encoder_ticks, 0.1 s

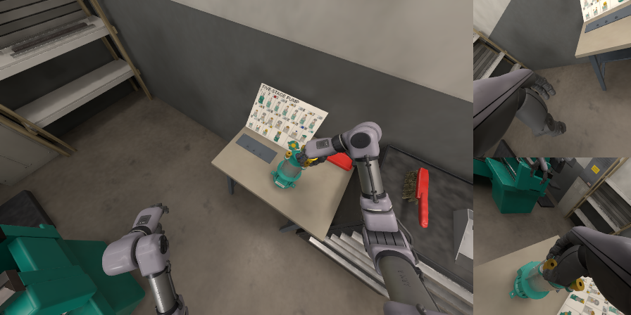R joints 22 37 105 76 -103 -50, 481 -342 1056, 0 0 -100, 27 96 0, 19, tips 15 30 124, 22 63 125, 5 65 125, -11 40 66, -27 38 59. L joints -15 -8 140 -7 -88 -9, 347 262 984, -1 6 -100, -100 2 1, 60, tips 15 -10 125, 24 -84 126, 5 -84 125, -14 -85 122, -36 -84 109. Torso joints 547. Base. Camera 225 -9 1643, 48 -7 -87, -14 -99 0
2296,2471,3248,2910,879,1482,19,15,30,124,22,63,125,5,65,125,-11,40,66,-27,38,59,1878,1961,3641,1972,1043,1949,60,15,-10,125,24,-84,126,5,-84,125,-14,-85,122,-36,-84,109,547,0,0,2048

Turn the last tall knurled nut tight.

2195,2502,3368,2774,1040,1778,2,17,54,115,21,52,121,5,54,120,-11,40,63,-27,38,56,1879,1963,3641,1973,1042,1951,60,15,-9,125,24,-84,126,5,-84,125,-14,-85,122,-36,-84,109,547,0,0,2048
